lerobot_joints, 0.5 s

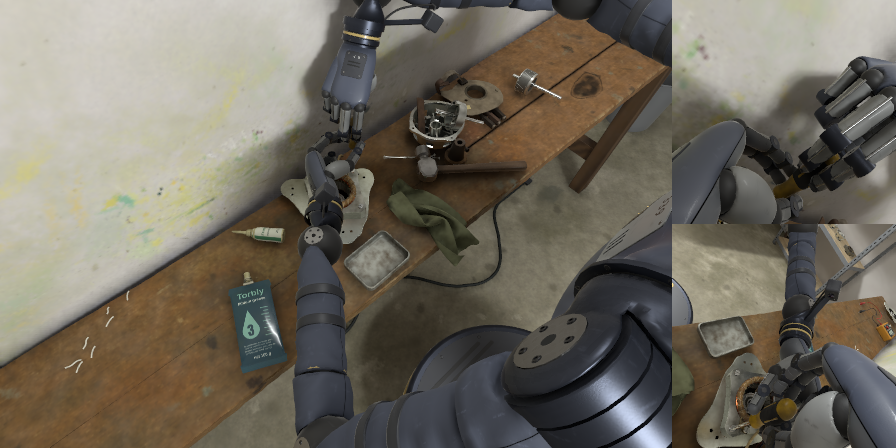R joints 83 15 -84 64 115 -78 -76, 556 15 193, 7 -1 -100, -51 86 -4, 33, tips 15 23 124, 24 70 125, 6 71 125, -10 40 66, -21 39 60. L joints 22 33 -46 94 142 -7 -19, 561 21 149, 11 -99 -7, -99 -11 -7, 14, tips 15 -31 125, 24 -60 125, 6 -60 125, -10 -43 56, -22 -42 51. Torso joints 627. Base. Camera 137 405 783, 41 -33 -85, -66 -75 -3
{"right_j1.pos": 83.4, "right_j2.pos": 14.5, "right_j3.pos": -84.5, "right_j4.pos": 64.3, "right_j5.pos": 115.2, "right_j6.pos": -77.7, "right_j7.pos": -76.0, "right_grip.pos": 34, "right_thumb_x.pos": 14.7, "right_thumb_y.pos": 22.7, "right_thumb_z.pos": 124.5, "right_index_x.pos": 24.2, "right_index_y.pos": 70.3, "right_index_z.pos": 125.3, "right_middle_x.pos": 6.2, "right_middle_y.pos": 70.9, "right_middle_z.pos": 125.2, "right_ring_x.pos": -9.8, "right_ring_y.pos": 40.3, "right_ring_z.pos": 66.1, "right_little_x.pos": -21.4, "right_little_y.pos": 38.7, "right_little_z.pos": 59.8, "left_j1.pos": 22.2, "left_j2.pos": 32.6, "left_j3.pos": -45.7, "left_j4.pos": 94.0, "left_j5.pos": 141.9, "left_j6.pos": -7.1, "left_j7.pos": -19.3, "left_grip.pos": 15, "left_thumb_x.pos": 14.7, "left_thumb_y.pos": -31.0, "left_thumb_z.pos": 124.7, "left_index_x.pos": 23.5, "left_index_y.pos": -60.0, "left_index_z.pos": 125.0, "left_middle_x.pos": 6.0, "left_middle_y.pos": -60.4, "left_middle_z.pos": 125.1, "left_ring_x.pos": -10.4, "left_ring_y.pos": -43.2, "left_ring_z.pos": 55.6, "left_little_x.pos": -21.9, "left_little_y.pos": -41.7, "left_little_z.pos": 50.7, "t1.pos": 626.8, "forward.pos": 0.0, "left.pos": 0.0, "turn_left.pos": 0.0}

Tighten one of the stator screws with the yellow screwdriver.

{"right_j1.pos": 83.5, "right_j2.pos": 14.0, "right_j3.pos": -84.4, "right_j4.pos": 63.2, "right_j5.pos": 115.2, "right_j6.pos": -78.0, "right_j7.pos": -76.4, "right_grip.pos": 29, "right_thumb_x.pos": 15.2, "right_thumb_y.pos": 25.2, "right_thumb_z.pos": 124.0, "right_index_x.pos": 23.2, "right_index_y.pos": 68.3, "right_index_z.pos": 125.3, "right_middle_x.pos": 6.2, "right_middle_y.pos": 68.9, "right_middle_z.pos": 125.2, "right_ring_x.pos": -9.9, "right_ring_y.pos": 40.4, "right_ring_z.pos": 65.9, "right_little_x.pos": -21.2, "right_little_y.pos": 38.7, "right_little_z.pos": 59.8, "left_j1.pos": 22.2, "left_j2.pos": 32.6, "left_j3.pos": -45.7, "left_j4.pos": 93.9, "left_j5.pos": 141.9, "left_j6.pos": -7.1, "left_j7.pos": -19.3, "left_grip.pos": 0, "left_thumb_x.pos": 14.3, "left_thumb_y.pos": -41.9, "left_thumb_z.pos": 121.8, "left_index_x.pos": 22.9, "left_index_y.pos": -55.5, "left_index_z.pos": 123.6, "left_middle_x.pos": 6.4, "left_middle_y.pos": -56.0, "left_middle_z.pos": 123.1, "left_ring_x.pos": -10.6, "left_ring_y.pos": -43.5, "left_ring_z.pos": 55.3, "left_little_x.pos": -21.5, "left_little_y.pos": -41.7, "left_little_z.pos": 50.7, "t1.pos": 626.8, "forward.pos": 0.0, "left.pos": 0.1, "turn_left.pos": 0.0}
